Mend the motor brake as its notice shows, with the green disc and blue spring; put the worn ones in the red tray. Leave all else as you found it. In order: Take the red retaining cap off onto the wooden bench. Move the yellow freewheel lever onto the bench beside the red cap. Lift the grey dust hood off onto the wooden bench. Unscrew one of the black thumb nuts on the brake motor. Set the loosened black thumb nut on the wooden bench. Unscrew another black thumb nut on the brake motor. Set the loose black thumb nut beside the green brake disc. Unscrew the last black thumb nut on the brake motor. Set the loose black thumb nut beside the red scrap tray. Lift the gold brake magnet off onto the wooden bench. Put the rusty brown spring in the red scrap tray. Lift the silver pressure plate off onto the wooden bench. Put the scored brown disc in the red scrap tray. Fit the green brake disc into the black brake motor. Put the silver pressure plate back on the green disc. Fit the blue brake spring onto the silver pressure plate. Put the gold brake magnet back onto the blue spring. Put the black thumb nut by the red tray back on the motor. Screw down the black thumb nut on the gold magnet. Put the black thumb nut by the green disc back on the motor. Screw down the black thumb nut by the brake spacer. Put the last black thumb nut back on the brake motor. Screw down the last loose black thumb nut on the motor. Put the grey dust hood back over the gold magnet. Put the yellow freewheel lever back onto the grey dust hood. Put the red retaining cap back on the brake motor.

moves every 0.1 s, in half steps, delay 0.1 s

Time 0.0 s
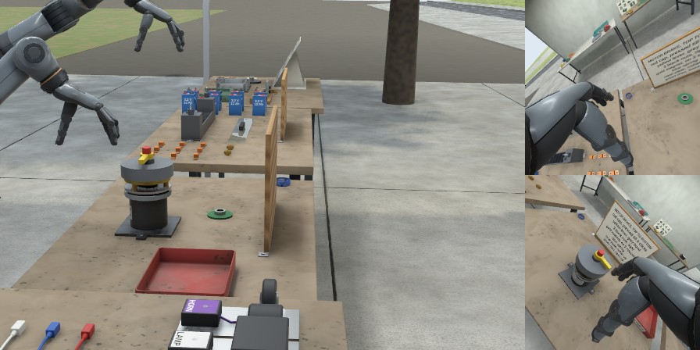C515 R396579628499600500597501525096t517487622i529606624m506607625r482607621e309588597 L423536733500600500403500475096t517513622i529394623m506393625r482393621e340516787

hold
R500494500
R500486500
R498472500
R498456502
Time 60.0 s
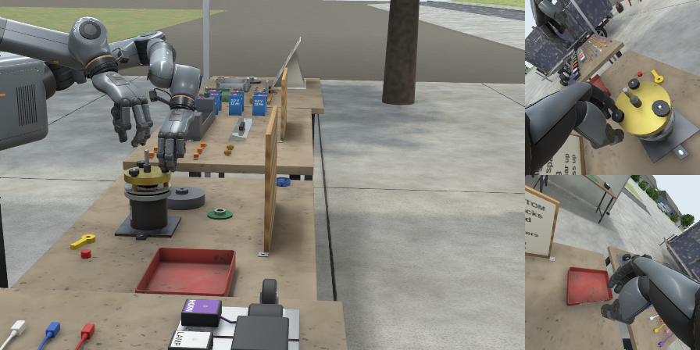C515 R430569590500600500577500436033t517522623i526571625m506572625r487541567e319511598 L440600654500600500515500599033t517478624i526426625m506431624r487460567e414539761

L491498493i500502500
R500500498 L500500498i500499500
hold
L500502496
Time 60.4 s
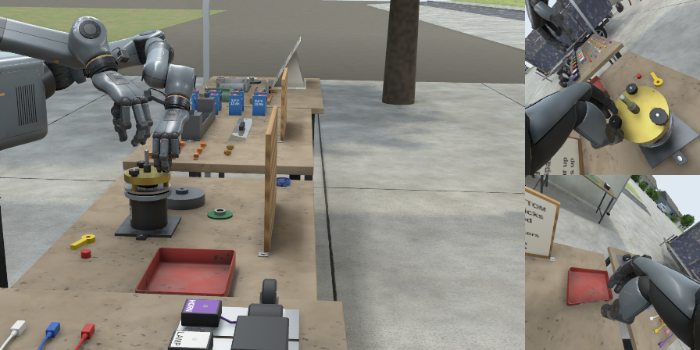C515 R430569590500600500577500436033t517522623i526571625m506572625r487541567e319511598 L437600653500600500514500599031t517478624i526430624m506429624r487460567e414538760

L496502484
L490502477
L480500482
L474500502
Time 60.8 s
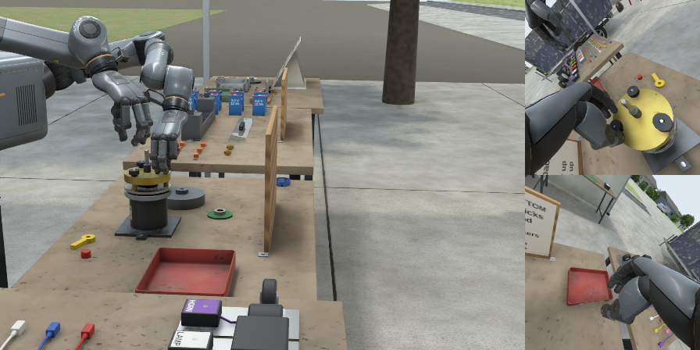C515 R430569590500600500577500436033t517522623i526571625m506572625r487541567e319511598 L436600650501600500514500599037t516483624i526429624m506429624r487460567e415538758

L478500542t501492499
L499498552t501494499
L525498526t500498500
L544502502e504506483
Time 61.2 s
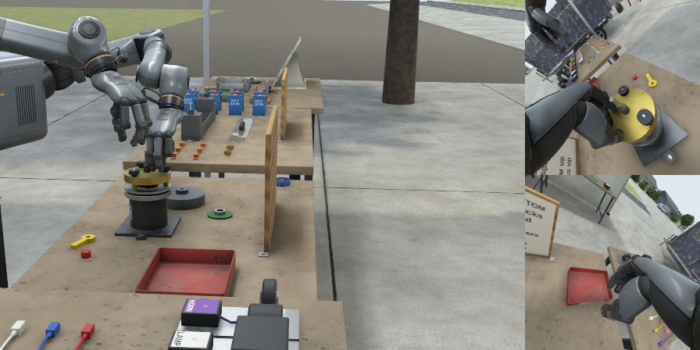C515 R429569590500600500577500436033t517522623i526571625m506572625r487541567e319511598 L434600656501600499515501599033t517477623i526429624m506423625r487460567e413538764

L556504499t500501501m500508499
L543502488t500501500i500501500m500508499
R502500504 L512502461i499506500m500502500
L481500454i500505500
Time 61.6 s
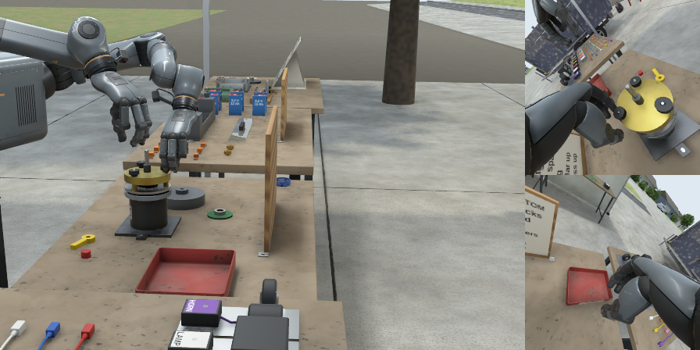C515 R430569590500600500577500436033t517522623i526571625m506572625r487541567e319511598 L442600654500600500515500599032t517477624i526427625m506431624r487460567e415540760

L470498479i500501500m500498500
R496498496 L466498499
L462498498e497486506
R498498502 L467498509t504495500e495484515
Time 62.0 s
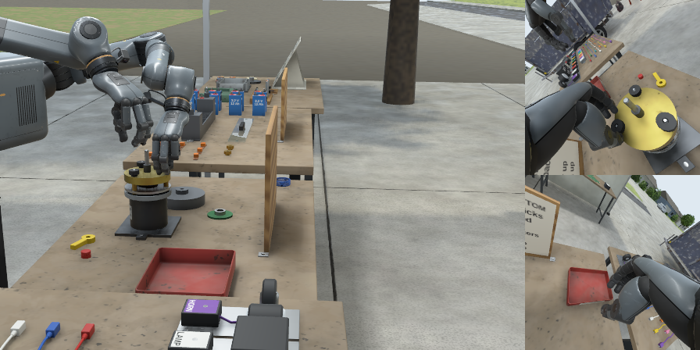C515 R430569590500600500577500436033t517522623i526571625m506572625r487541567e319511598 L437600650501600500514500599037t513483624i526429625m506429624r487460567e415539757

L476500541t505492500e490486545
R498502496 L499500550t503494500
L527500526t500499500
R502498504 L547502504
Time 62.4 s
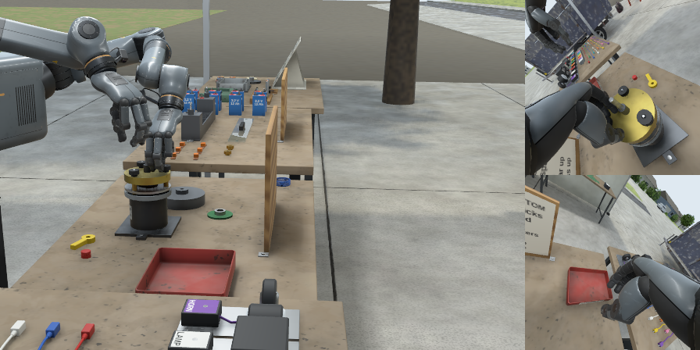C515 R429569590500600500577500436033t517522623i526571625m506572625r487541567e319511598 L433600656501600499514500599032t518477624i526429625m506427625r487460567e413537764

L556502499m500507499
L541502486m500507499
R502500504 L512502461m500502500
R502500504 L483500453i500505499e502494460
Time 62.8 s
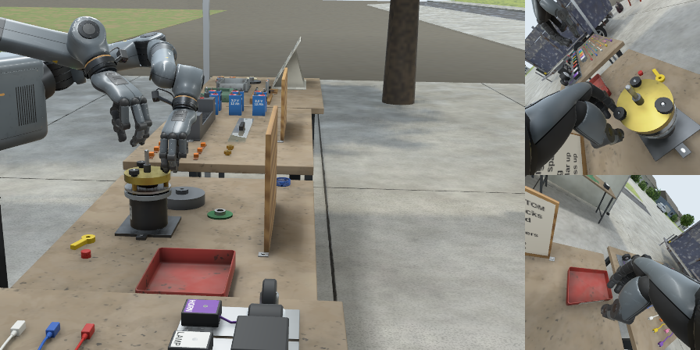C515 R429569590500600500577500436033t517522623i526571625m506572625r487541567e319511598 L442600653500600500515500599031t517477624i526427625m506430625r487460567e415540760

L470498479i500501500m500499500
R496500496 L466498499
L462500500
L465500509
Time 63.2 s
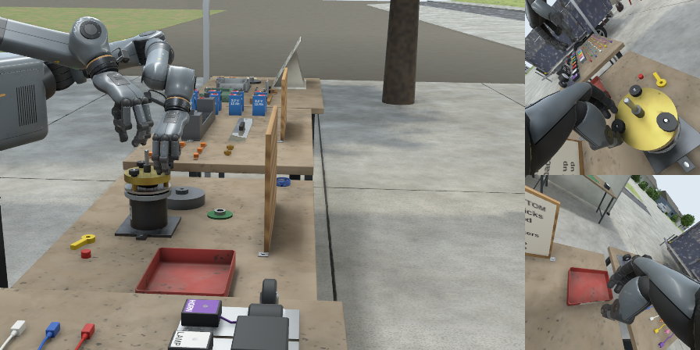C515 R430569590500600500577500436033t517522623i526571625m506572625r487541567e319512598 L437600650501600500514500599037t513483624i526429625m506429625r487460567e415538757

R498498496e498494502 L476500541t505492499
R498500496e498494502 L499500550
Re498498502 L527500526t500499500
L545500504
